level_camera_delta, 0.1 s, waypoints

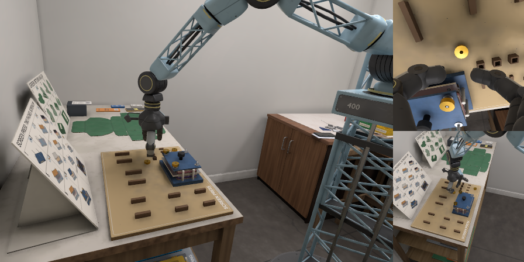R -145 404 877, 1 100 0, -12 0 99, 34, tips 0 -30 158, 30 121 160, 0 28 160, -30 125 157. Camera 472, 3 32 95, 100 -9 0

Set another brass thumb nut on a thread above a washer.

R485525503500506501501t500500500i500505496m500500500r500499501
